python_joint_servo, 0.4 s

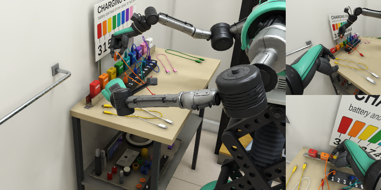R joints 50 6 -37 78 20 -69 50, 635 19 175, 8 38 -92, 99 -10 4, 0, tips 12 37 124, 17 58 126, 6 45 63, -10 43 56, -22 42 51. L joints 32 84 -52 97 164 -40 -70, 455 297 163, 6 -62 -78, -78 45 -42, 14, tips 15 -26 124, 15 -67 126, 6 -44 74, -10 -40 66, -21 -39 60. Torso joints 309. Base. Camera 17 1188 744, 33 -80 -50, -91 -40 4
right.servo_j([0.865, 0.109, -0.641, 1.358, 0.341, -1.200, 0.867])
right.gripper.move(0.000)
right.move_thumb(0.012, 0.037, 0.124)
right.move_index(0.017, 0.058, 0.126)
right.move_middle(0.006, 0.045, 0.063)
right.move_ring(-0.010, 0.043, 0.056)
right.move_little(-0.022, 0.042, 0.051)
left.servo_j([0.558, 1.470, -0.905, 1.687, 2.864, -0.706, -1.221])
left.gripper.move(0.014)
left.move_thumb(0.015, -0.026, 0.124)
left.move_index(0.015, -0.067, 0.126)
left.move_middle(0.006, -0.044, 0.074)
left.move_ring(-0.010, -0.040, 0.066)
left.move_little(-0.021, -0.039, 0.060)
torso.move(0.309)
base.move(0.000, 0.000, 0.000)

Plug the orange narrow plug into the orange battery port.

right.servo_j([0.920, 0.095, -0.678, 1.135, 0.539, -0.872, 0.872])
right.move_thumb(0.019, 0.063, 0.112)
right.move_index(0.021, 0.031, 0.113)
right.move_ring(-0.011, 0.042, 0.056)
right.move_little(-0.021, 0.041, 0.052)
left.servo_j([0.559, 1.473, -0.904, 1.689, 2.865, -0.706, -1.220])
left.move_middle(0.007, -0.043, 0.074)
torso.move(0.308)
